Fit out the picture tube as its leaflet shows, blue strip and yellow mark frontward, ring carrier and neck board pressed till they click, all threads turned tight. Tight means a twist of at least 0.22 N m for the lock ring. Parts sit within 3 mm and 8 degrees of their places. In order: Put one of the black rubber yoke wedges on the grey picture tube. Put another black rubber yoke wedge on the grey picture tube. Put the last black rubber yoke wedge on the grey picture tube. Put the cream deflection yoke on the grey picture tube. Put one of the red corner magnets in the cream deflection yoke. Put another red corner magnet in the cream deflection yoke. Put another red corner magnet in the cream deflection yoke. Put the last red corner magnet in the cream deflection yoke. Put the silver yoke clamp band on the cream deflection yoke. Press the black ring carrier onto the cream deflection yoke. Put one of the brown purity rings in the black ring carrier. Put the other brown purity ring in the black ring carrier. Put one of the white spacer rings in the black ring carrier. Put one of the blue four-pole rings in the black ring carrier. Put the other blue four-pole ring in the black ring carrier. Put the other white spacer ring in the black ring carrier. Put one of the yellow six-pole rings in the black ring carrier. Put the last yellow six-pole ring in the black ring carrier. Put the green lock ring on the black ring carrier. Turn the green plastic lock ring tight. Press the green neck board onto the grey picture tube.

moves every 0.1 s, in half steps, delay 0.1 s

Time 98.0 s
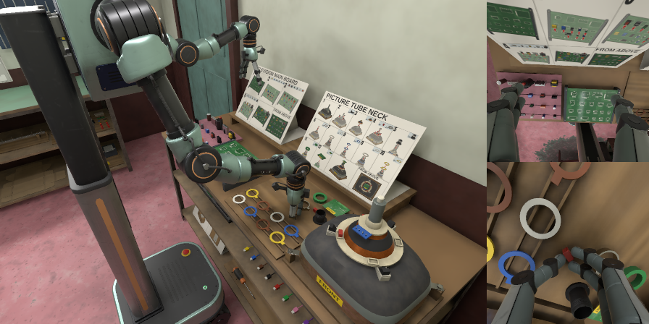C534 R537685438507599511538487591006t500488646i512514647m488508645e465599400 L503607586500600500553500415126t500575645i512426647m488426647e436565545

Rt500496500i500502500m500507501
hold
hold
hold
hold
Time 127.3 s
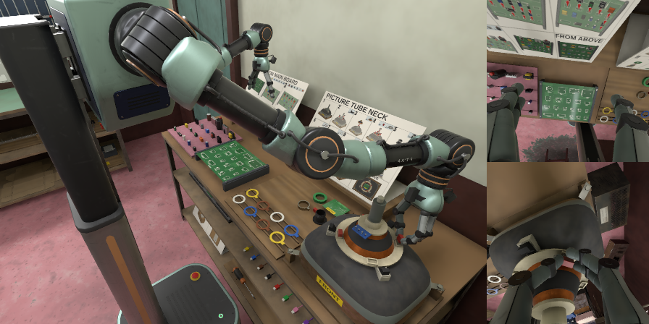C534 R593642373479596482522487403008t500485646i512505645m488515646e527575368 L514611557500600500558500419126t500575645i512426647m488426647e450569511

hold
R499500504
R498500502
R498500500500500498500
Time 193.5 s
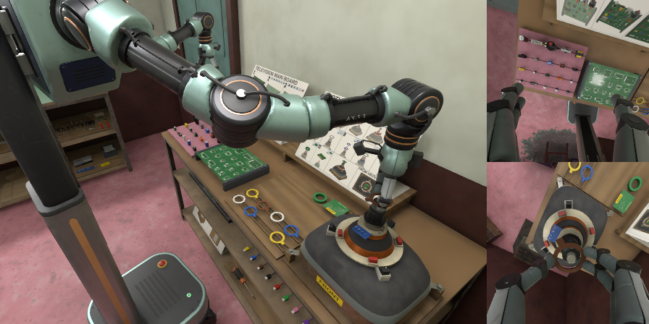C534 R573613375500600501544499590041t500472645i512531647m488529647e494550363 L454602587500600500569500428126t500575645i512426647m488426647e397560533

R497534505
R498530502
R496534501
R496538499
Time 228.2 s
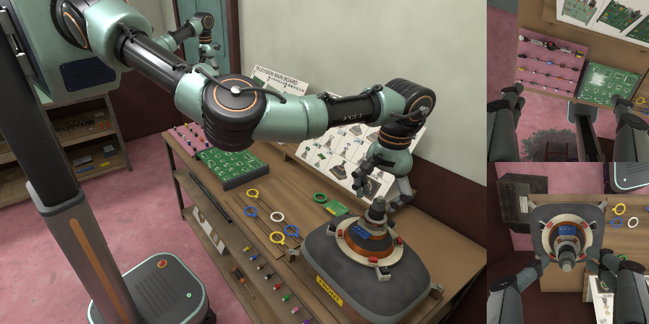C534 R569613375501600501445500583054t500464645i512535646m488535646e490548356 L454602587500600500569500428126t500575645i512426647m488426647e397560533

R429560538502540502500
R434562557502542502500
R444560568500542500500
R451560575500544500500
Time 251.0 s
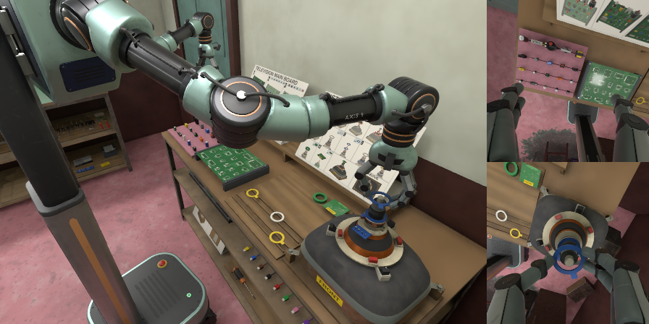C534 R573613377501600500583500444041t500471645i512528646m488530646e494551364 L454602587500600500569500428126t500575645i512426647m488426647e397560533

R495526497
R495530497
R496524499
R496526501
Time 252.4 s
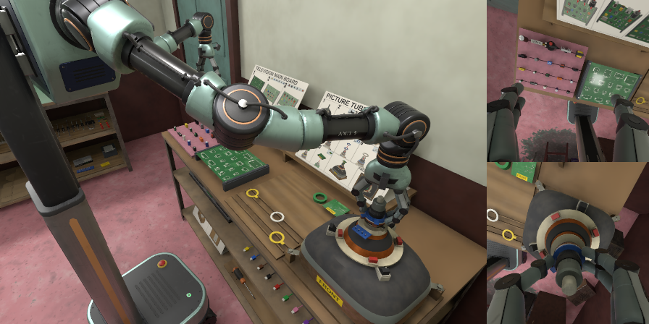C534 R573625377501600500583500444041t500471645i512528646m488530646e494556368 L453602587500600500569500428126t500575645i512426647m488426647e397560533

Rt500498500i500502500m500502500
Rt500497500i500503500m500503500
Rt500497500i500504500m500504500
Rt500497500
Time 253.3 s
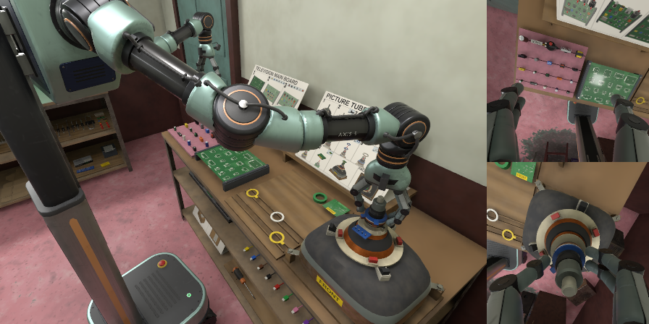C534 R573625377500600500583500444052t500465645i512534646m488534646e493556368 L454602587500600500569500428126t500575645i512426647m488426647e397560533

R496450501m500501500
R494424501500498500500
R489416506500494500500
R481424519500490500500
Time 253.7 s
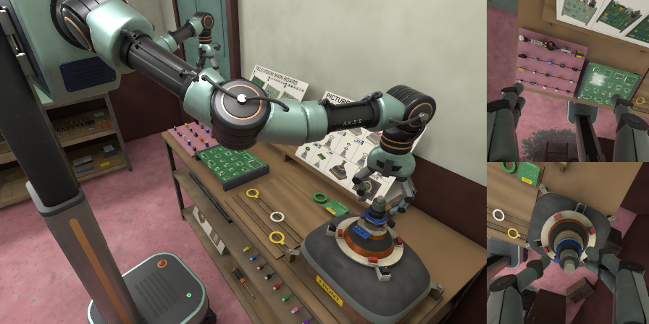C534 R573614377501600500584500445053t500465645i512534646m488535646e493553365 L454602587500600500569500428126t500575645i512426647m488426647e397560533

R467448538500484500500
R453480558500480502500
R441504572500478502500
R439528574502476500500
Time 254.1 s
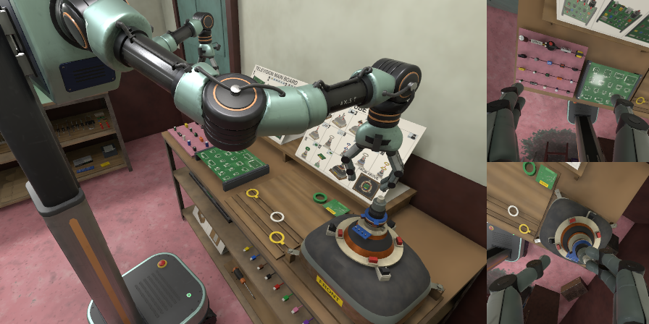C534 R564607389500600499591499458053t500465645i512534646m488535646e490549357 L454602587500600500569500428126t500575645i512426647m488426647e397560533

R438544571502476500500
R440558566502476502500
R445564561502476502500
R449570559500476500500t500499500
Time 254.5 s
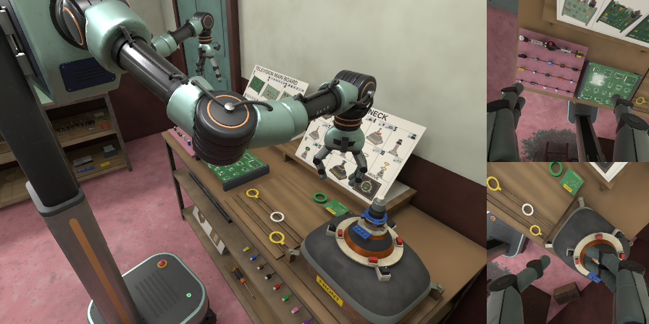C534 R552618403500600500597500474053t500465645i512534646m488535646e486558358 L454602587500600500569500428126t500575645i512426647m488426647e397560533

R447574559500474500500
R450574555500474500500
R451578550500476500500
R451580550500476500500
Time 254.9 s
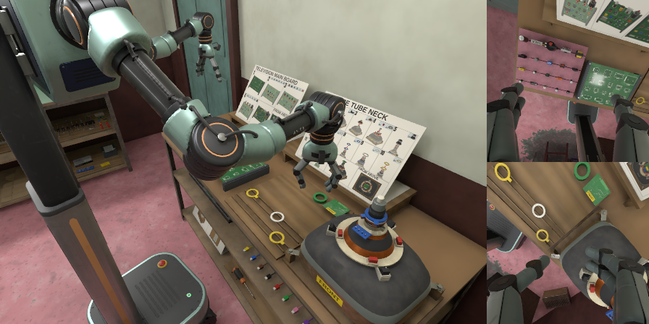C534 R543632413500600500600500491054t500464645i512534646m488535646e480569364 L454602587500600500569500428126t500575645i512426647m488426647e397560533

R451582550500476500500
R451582548500474500500
R453582548500474498500
R453584546500476498500
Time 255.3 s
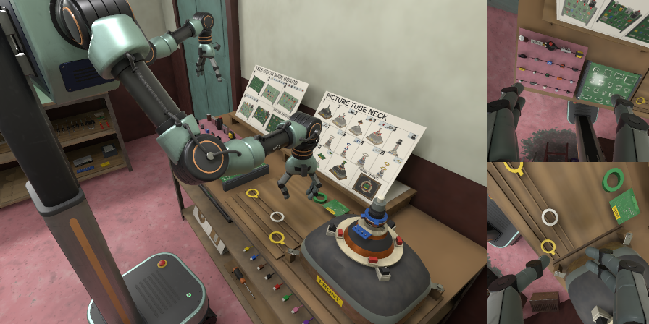C534 R534650423499600500600501509054t500464645i512534646m488535646e472581374 L454602587500600500569500428126t500575645i512426647m488426647e397560533

R455580546500476500500
R453582546500476500500
R456578543502476498500
R465564532502482498500
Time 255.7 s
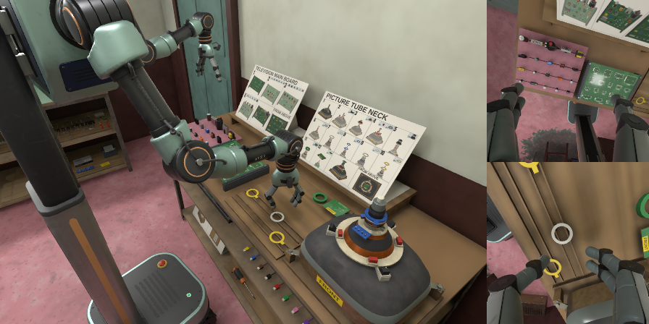C534 R523670434500600500596500528054t500464645i512534646m488535646e461591389 L454602587500600500569500428126t500575645i512426647m488426647e397560533

R475544520500488500500
R485522510500494500500
R494506503
hold
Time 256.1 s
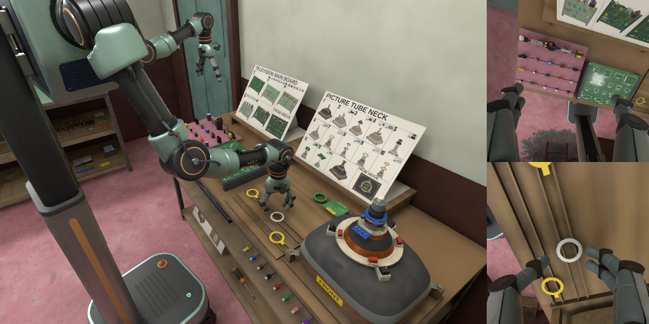C534 R520677437500600500594500534054t500464645i512534646m488535646e459592393 L453602587500600500569500428126t500575645i512426647m488426647e397560533

hold
hold
hold
R502498498
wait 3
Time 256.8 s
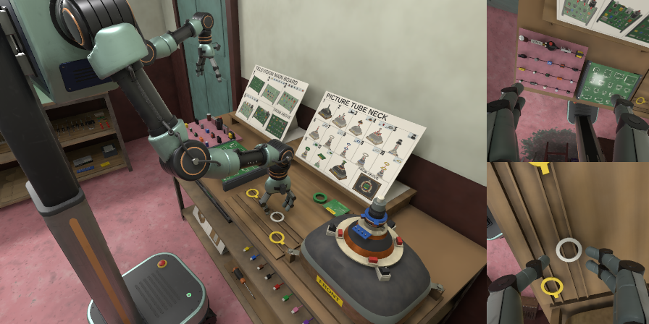C534 R520677437500600500594500534054t500464645i512534646m488535646e459592393 L453602587500600500569500428126t500575645i512426647m488426647e397560533

R500520500
R498540500
R498544500
R498532500
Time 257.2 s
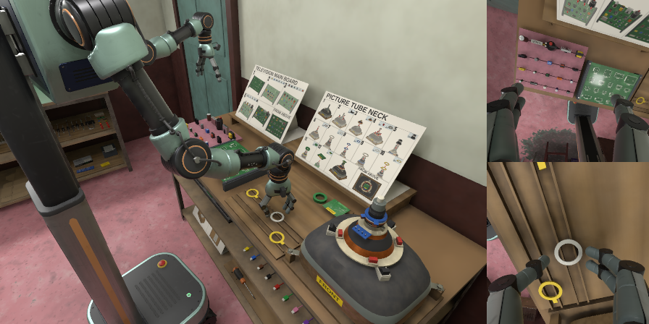C534 R521681437500600500594500534054t500464645i512534646m488535646e460592395 L453602587500600500569500428126t500575645i512426647m488426647e397560533

R498516500
R498504498
hold
Rt500504500i500496500m500496500
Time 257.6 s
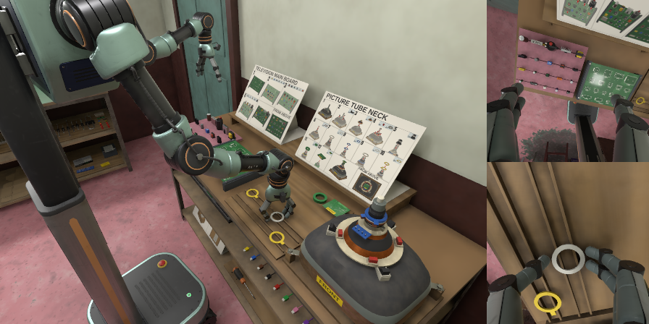C534 R521686437500600500594500534054t500464645i512534646m488535646e461592398 L453602587500600500569500428126t500575645i512426647m488426647e397560533

hold
Rt500504500i500495500m500495500
Rt500504500i500495500
Rt500504500m500496500
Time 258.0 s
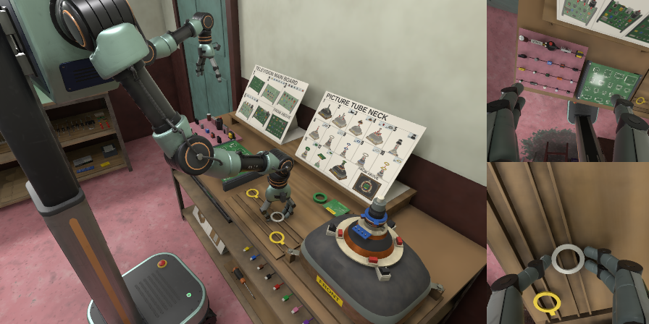C534 R521686437500600500594500534047t500468645i512531646m488533646e461592398 L454602587500600500569500428126t500575645i512426647m488426647e397560533

Rt500504500i500495500m500496500
Rt500500501i500500501m500500501
Rt500507498i500495499m500495499
Rt500514496i500489497m500489498
Rt500520494i500484496m500485496
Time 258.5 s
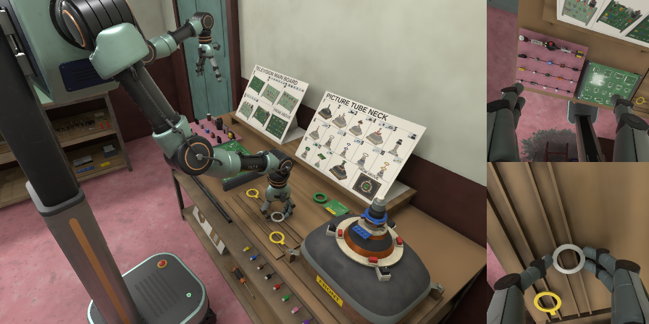C534 R521686437500600500594500534044t500470646i512530647m488531647e461592398 L453602587500600500569500428126t500575645i512426647m488426647e397560533

Rm500485496
Ri500484496m500483496
Rt500518494
Ri500483496
Rm500484496
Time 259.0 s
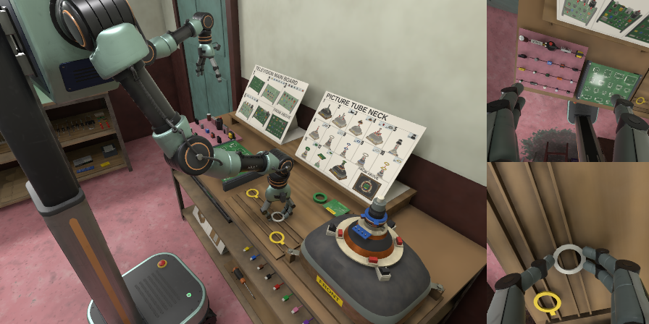C534 R521686437500600500594500534041t500472645i512529646m488530646e461592398 L453602587500600500569500428126t500575645i512426647m488426647e397560533

R496496501
R496484501
R500468500
R503444493
R506426489
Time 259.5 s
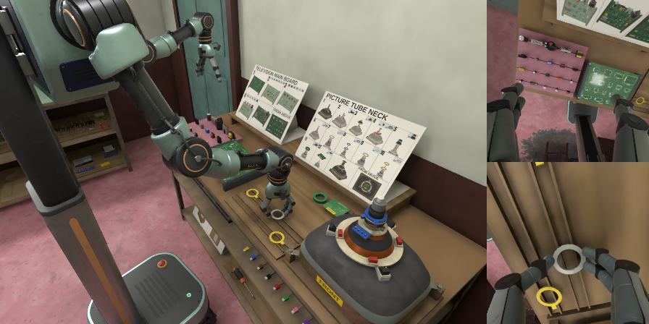C534 R521680437500600500594500534041t500472645i512529646m488530646e459592394 L454602587500600500569500428126t500575645i512426647m488426647e397560533

R519416477500498500500
R533412462
R541414451500498500500
R544416446500496500500
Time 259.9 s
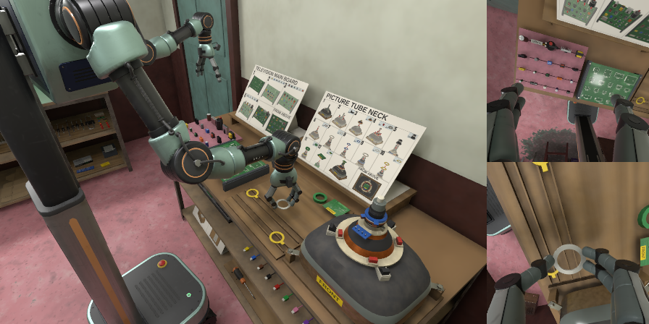C534 R526664431500600500594500534041t500472645i512529646m488530646e462590386 L453602587500600500569500428126t500575645i512426647m488426647e397560533

R544420444
R546420442500496502500
R546420442500494502500
R546418442500494500500
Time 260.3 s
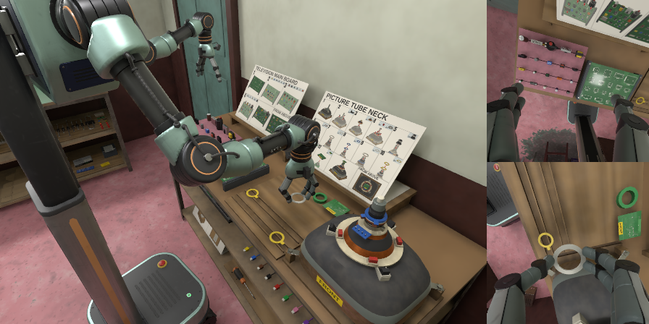C534 R536647420500600500593500537041t500472645i512529646m488530646e471582373 L454602587500600500569500428126t500575645i512426647m488426647e397560533

R544420442500496500500
R544420442500496500500
R544420442500496500500
R543420441500496500500
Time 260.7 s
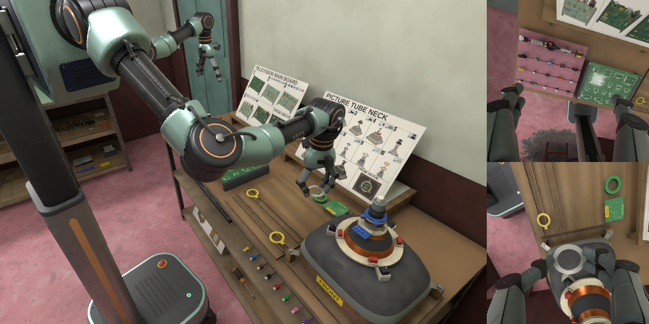C534 R546631408500600500591500541041t500472645i512529646m488530646e480568362 L454602587500600500569500428126t500575645i512426647m488426647e397560533

R541424441500496500500
R543426439500496500500
R547428438500496500500
R552432433500496500500
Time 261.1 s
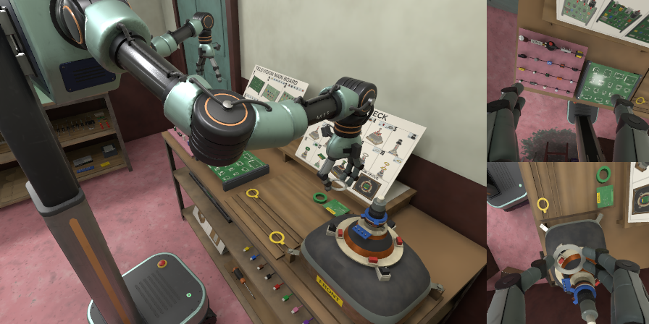C534 R556615395500600501590500543041t500472645i512529646m488530646e486553355 L454602587500600500569500428126t500575645i512426647m488426647e397560533

R556448430500496498500
R560464430500496498500
R551490441
R538514458498498500500
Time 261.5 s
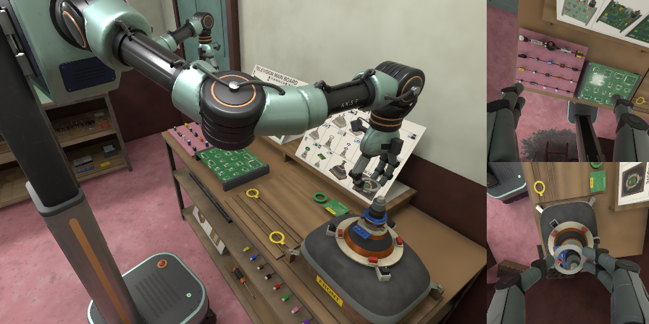C534 R568606381500600501589500546041t500472645i512529646m488530646e491547356 L454602587500600500569500428126t500575645i512426647m488426647e397560533

R521530476
R505532493
R496520499
hold
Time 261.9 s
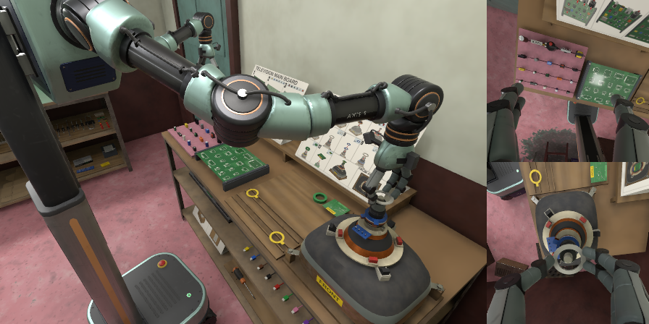C534 R573612376499600500589500546041t500472645i512529646m488530646e494551364 L454602587500600500569500428126t500575645i512426647m488426647e397560533

hold
hold
hold
hold
R494498503
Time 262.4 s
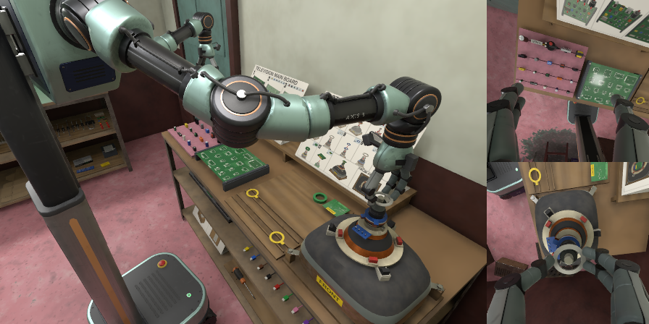C534 R573612376500600500589500546041t500472645i512529646m488530646e494551363 L454602587500600500569500428126t500575645i512426647m488426647e397560533

hold
hold
R494496499
hold
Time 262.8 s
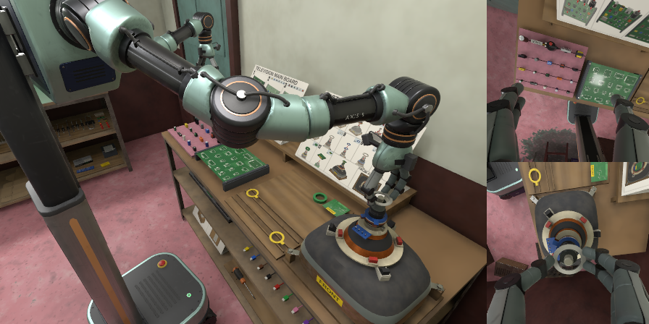C534 R572612377500600500589500546041t500472645i512529646m488530646e493551363 L454602587500600500569500428126t500575645i512426647m488426647e397560533

hold
R496512499
R496526499
R496532499
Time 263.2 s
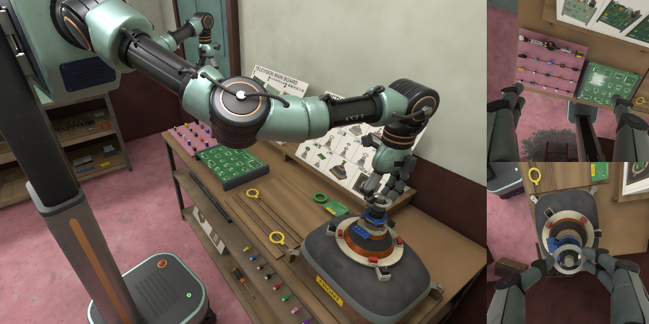C534 R572614376500600500589500546041t500472645i512529646m488530646e493551363 L454602587500600500569500428126t500575645i512426647m488426647e397560533

R498524498
R496524501
R496526501
R496522501
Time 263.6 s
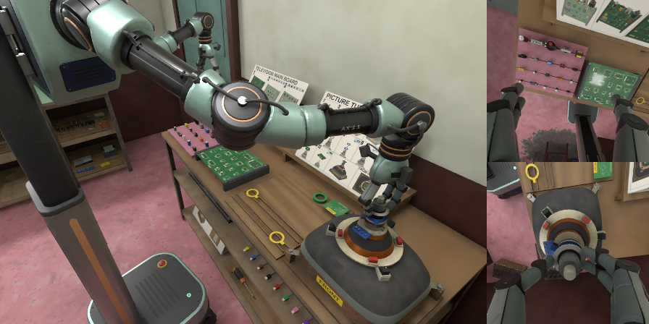C534 R572621376500600500589500546041t500472645i512529646m488530646e493554366 L454602587500600500569500428126t500575645i512426647m488426647e397560533

R496516501
R496508499
hold
hold
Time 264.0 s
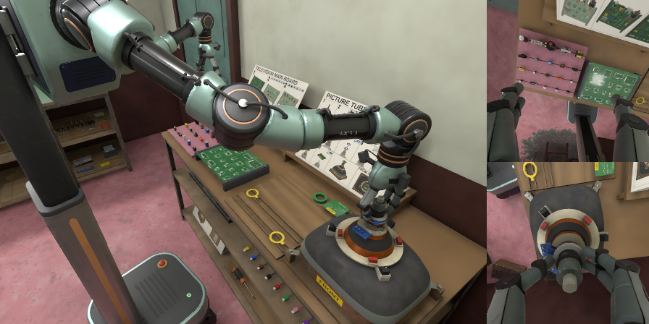C534 R572624376500600500589500546040t500472645i512529646m488530646e493555368 L454602587500600500569500428126t500575645i512426647m488426647e397560533

Rt500509498i500492499m500492499
Rt500499500i500499500m500499500
Rt500499500i500501500m500501500
Rt500498500i500503500m500503500
Rt500497500i500504500m500504500
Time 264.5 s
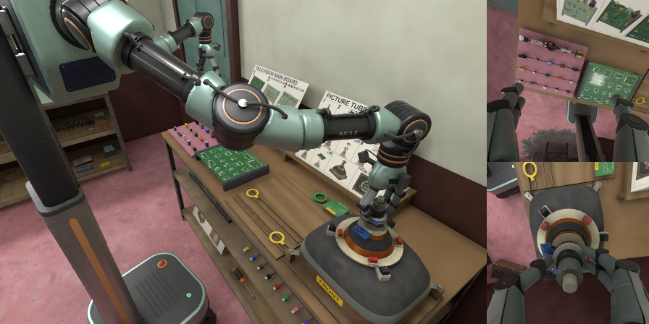C534 R572624376500600500589500546044t500469645i512530647m488531646e493555368 L454602587500600500569500428126t500575645i512426647m488426647e397560533

hold
Rt500497500
R496496501i500502500
Rt500498500
hold
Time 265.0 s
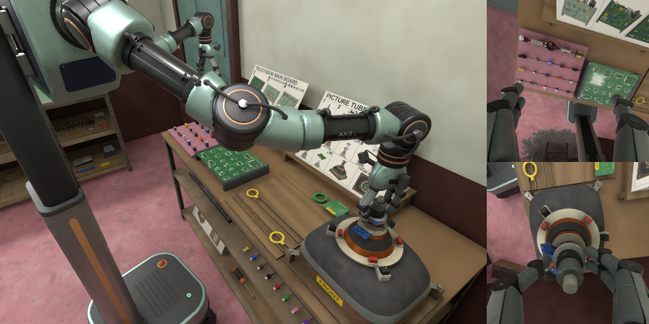C534 R572624376500600500589500546052t500465645i512534647m488534646e493556368 L454602587500600500569500428126t500575645i512426647m488426647e397560533

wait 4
R496496499
hold
hold
hold
R496472501
R496450501t500499500
R496440501
